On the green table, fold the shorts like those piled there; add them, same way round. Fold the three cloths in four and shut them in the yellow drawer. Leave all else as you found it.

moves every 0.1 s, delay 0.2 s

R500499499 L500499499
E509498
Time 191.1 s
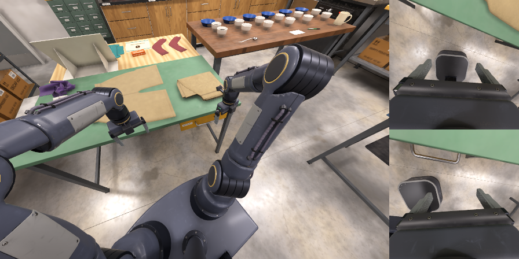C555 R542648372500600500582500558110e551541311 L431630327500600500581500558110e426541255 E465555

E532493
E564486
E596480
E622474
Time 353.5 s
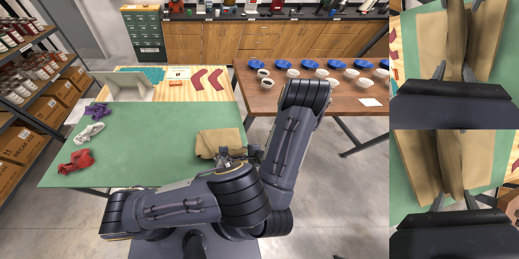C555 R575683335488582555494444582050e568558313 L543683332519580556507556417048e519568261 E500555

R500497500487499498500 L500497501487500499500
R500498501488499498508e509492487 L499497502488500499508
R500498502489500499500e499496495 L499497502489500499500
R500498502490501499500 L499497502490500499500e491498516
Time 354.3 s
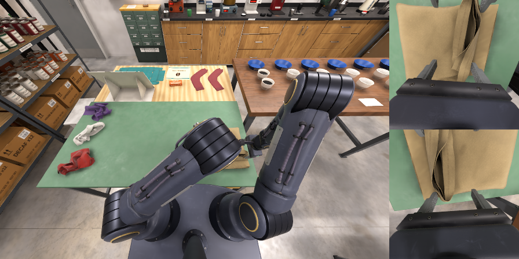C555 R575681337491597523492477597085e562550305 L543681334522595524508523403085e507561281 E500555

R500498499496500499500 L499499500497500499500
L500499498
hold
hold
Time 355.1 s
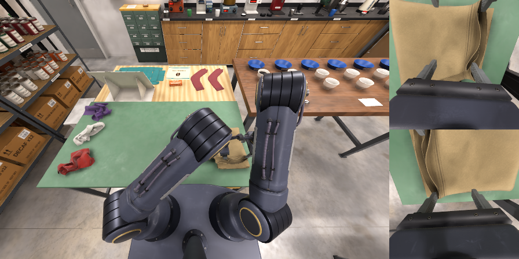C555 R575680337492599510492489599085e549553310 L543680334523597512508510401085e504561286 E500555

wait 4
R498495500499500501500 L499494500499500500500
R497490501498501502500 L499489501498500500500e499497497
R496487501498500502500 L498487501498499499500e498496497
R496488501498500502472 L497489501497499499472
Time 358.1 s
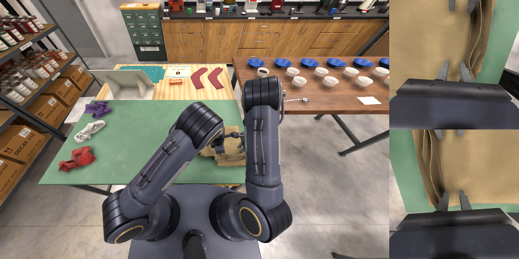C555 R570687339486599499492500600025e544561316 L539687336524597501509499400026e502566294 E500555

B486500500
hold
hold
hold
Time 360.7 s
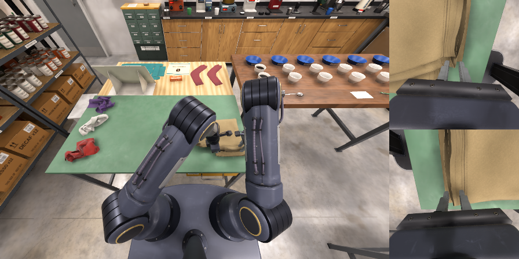C555 R571686342486599499492500600025e544562319 L532685338524597502509500400023e498563298 E500555

R499504499 L499505499
R499504499 L500505499
R499504499 L499505499
R499504499 L499505499
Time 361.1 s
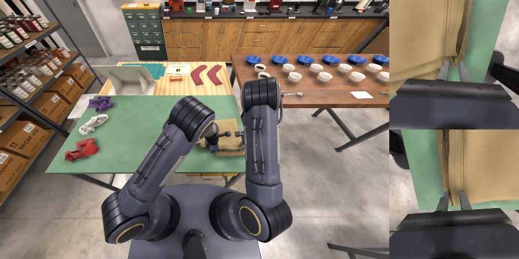C555 R572688342486599499492500600025e545564320 L532688338524597502509500400023e498565300 E500555

R499505499 L499505499
R499505499 L499505499
R499498499 L499498499
hold
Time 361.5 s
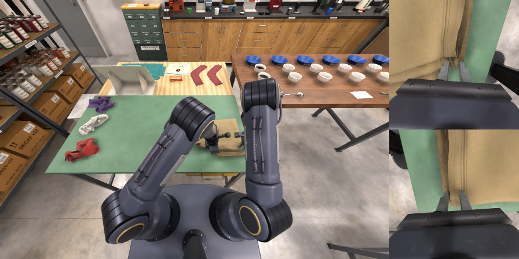C555 R572690342486599499492500600025e545565321 L532690338524597502509500400023e498566301 E500555

hold
hold
hold
hold
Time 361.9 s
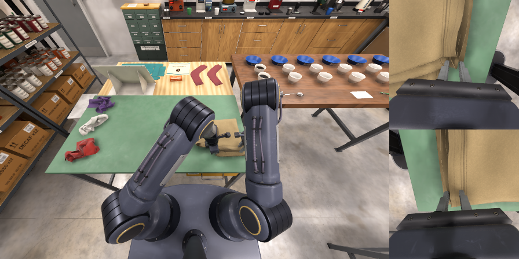C555 R572690342486599499492500600025e545565321 L532690338524597502509500400023e498566301 E500555

R499488498 L499487500
R499477498500500500503 L498476500500500500505
R500474497500501499500 L494473498500499501500
R502475497500502499511 L487475498500498502513
R505478495500503498500 L474478498499495504500
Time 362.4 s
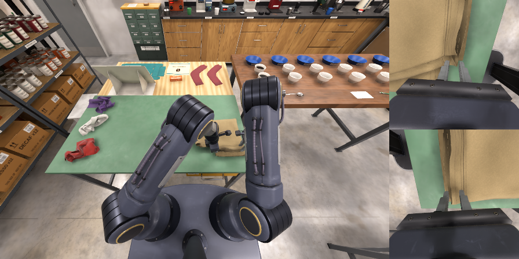C555 R572682342487599499493500600025e543560316 L531682338523597502509500400027e496561297 E500555

R507480492499505496516 L464480498498493505509
R507480491500506496500 L459481498499492506500e492484485
R507481492500506496508 L459481497499492507508e495486484
R508481491500506496500 L459481497498493507500e493487486
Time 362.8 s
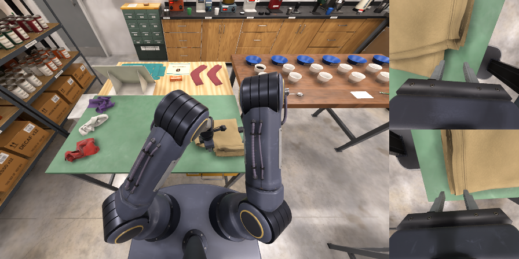C555 R575673339491600500500500600045e539554310 L517673338516599502519499402045e492553291 E500555

R507481491500506496509 L458481497498493507509e492488487
R507482491499506496500 L458481497499492507500e492489488
R508482491499506496506 L459481497499492506506e492490489
R509483491500506497500 L458484497499492505500
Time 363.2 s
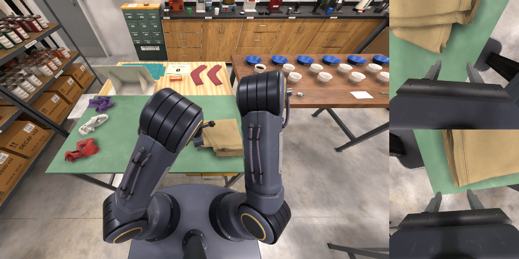C555 R578665336497600500509500600062e535550305 L499665337506600501530500405062e488547285 E500555

R509485491500506498500 L456487496499492504500
R511489491500506499500 L453491496499491503500
R511491491500506499504 L451494495500491501504e480492502
R512492490500506500500 L452495495500491500500e479493502
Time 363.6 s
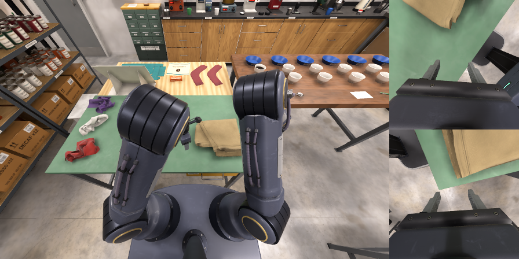C555 R582659333500600500517500598068e533548302 L482659336501600500541500409068e483544282 E500555

R512492490500506500503 L451495495500491500503e477493503
R512492490500506500500 L452495495500491501500e477494504
R511492491500506500500 L451495495500491501500e478495504
R511492491500506500500 L452495495500491500500e478496504
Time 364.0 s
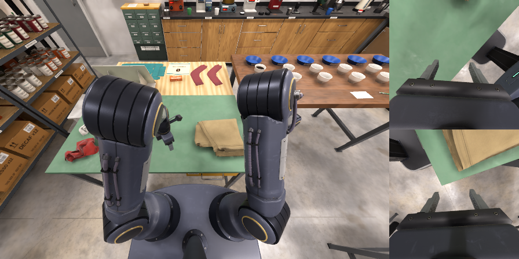C555 R589655328500600500528500596075e536546300 L458657333500600500555500416075e471539283 E500555

R512492491500506499504 L453495495500491500504e478497505
R512492490500506499500 L452495495500491501500e478498505
R512492490499506500503 L451495495500491501503e478499506
R512491490500506500500 L451495495500491500500e478501506
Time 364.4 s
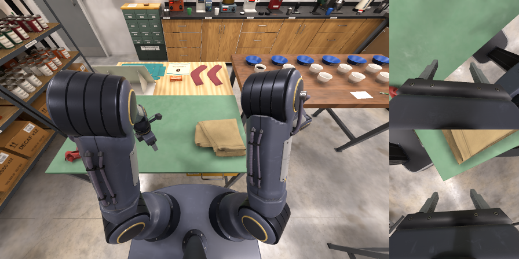C555 R593652325500600500535500594079e537545299 L440655332500600500564500423079e463538284 E500555

R512492491500506500500 L452495495500491500500e479502507
R512492490500506500500 L452495495500491501500e479502508
R511492491500506500500 L455495495500492501500e481503508
R506496494 L473497497500495500500
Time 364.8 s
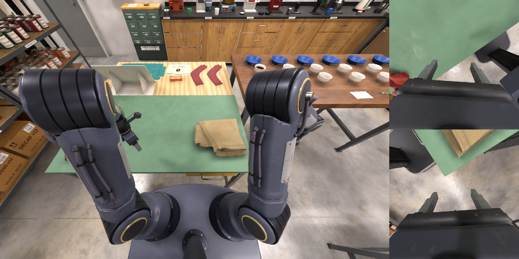C555 R599649320500600500545500589082e540544299 L415653330500600500576500435082e450538288 E500555

R503499497500501500503 L491499498500498500503
hold
R500499499
hold
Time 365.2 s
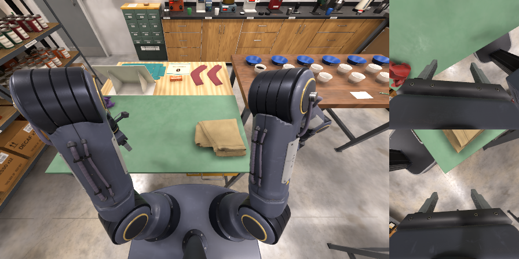C555 R601648319500600500548500588082e541544298 L408652329500600500578500438082e447539289 E500555

L500499499500500500503
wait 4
L501500499
hold
hold
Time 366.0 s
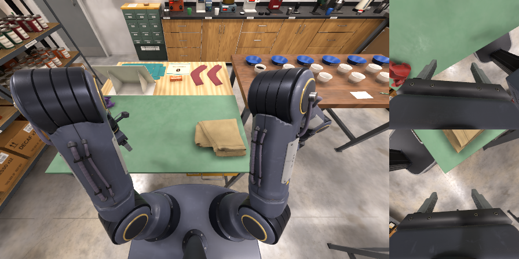C555 R601647319500600500548500588085e540544298 L409652329500600500578500438085e447539289 E500555

hold
B499502500
B495509500
B490518500
L498500498501500500500 B486527500
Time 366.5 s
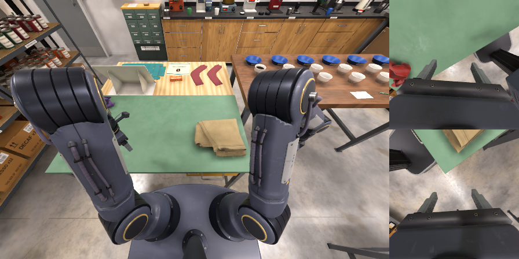C555 R601648319500600500548500588085e539544298 L408652329500600500578500438085e446539288 E500555

B481536500
L498500499 B477543500
B474548500
B472552500
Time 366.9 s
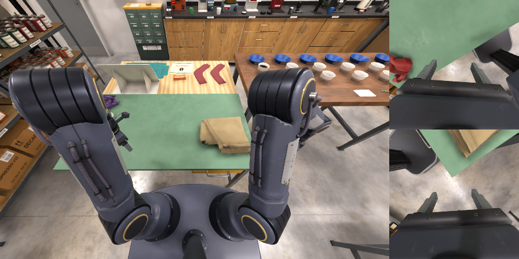C555 R601648319500600500548500588085e537544296 L408652329500600500578500438085e444538287 E500555

B470557500
B469558500
B469557500
B470556500
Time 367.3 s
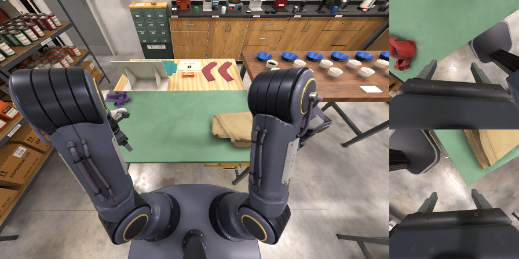C555 R601648319500600500548500588085e540544298 L409652329500600500578500438085e447538288 E500555

B473552500
B474549500
B478542500
B481535500
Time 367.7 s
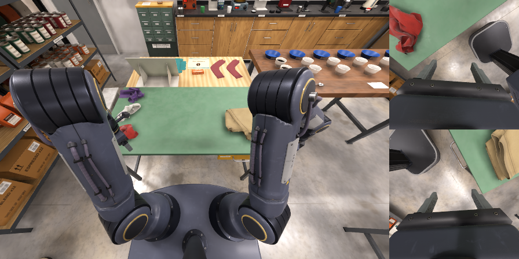C555 R601647319500600500548500588085e540544299 L409652329500600500578500438085e447538289 E500555

B485527500
B490518500
B496509500
hold
